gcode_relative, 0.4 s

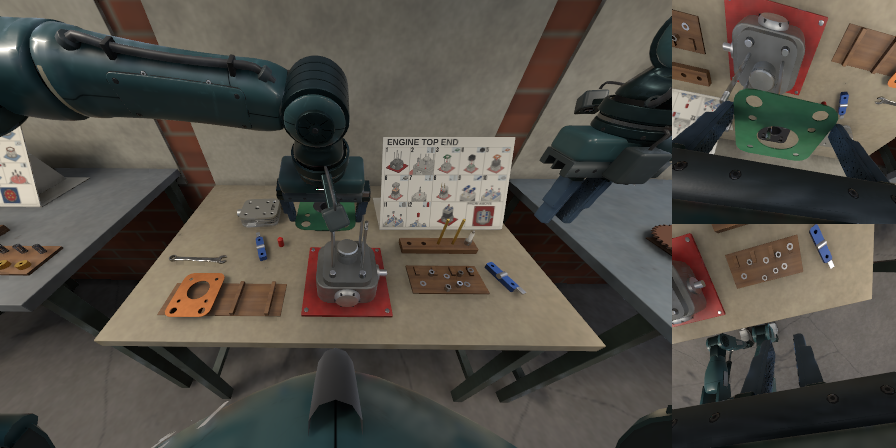R 377 -332 316, 1 0 -100, -1 -100 0, 23. L 425 18 276, 36 0 -93, 1 100 1, 107. Base. Head 0 41. Camera 114 0 526, 75 0 -66, 0 -100 0

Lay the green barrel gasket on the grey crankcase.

T2 G91 G1 X8.8 Y-37.1 Z-11.4 A0.0 B0.0 C0.0 S96.0
